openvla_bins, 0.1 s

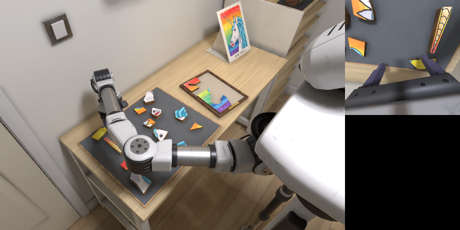R -257 15 1032, 0 67 74, -34 70 -63, 97. Base. Camera 842, 0 -67 -74

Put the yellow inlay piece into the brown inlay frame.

118 135 124 127 133 133 224 128 128 128
